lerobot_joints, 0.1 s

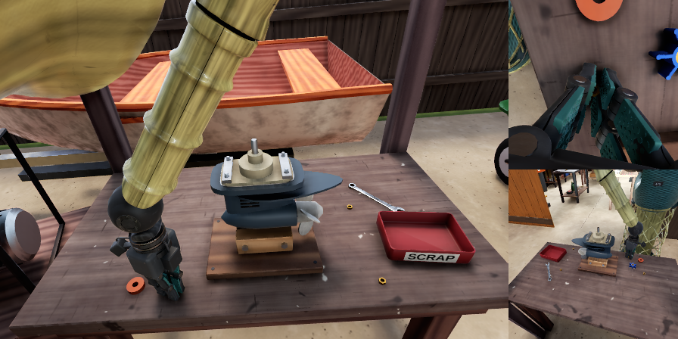R joints 106 12 32 118 -102 -35 25, 545 -43 17, 0 0 -100, 98 -21 0, 8. Torso joints 702. Base. Camera 236 -330 553, 80 20 -56, 20 -98 -7
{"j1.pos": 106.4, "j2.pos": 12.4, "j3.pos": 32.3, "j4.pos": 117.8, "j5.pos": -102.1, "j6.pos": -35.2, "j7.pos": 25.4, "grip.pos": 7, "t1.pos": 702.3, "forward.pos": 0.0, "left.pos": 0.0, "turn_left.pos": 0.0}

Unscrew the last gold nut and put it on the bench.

{"j1.pos": 106.3, "j2.pos": 12.4, "j3.pos": 32.3, "j4.pos": 117.8, "j5.pos": -102.4, "j6.pos": -35.1, "j7.pos": 25.6, "grip.pos": 19, "t1.pos": 701.9, "forward.pos": -0.1, "left.pos": 0.0, "turn_left.pos": 0.0}
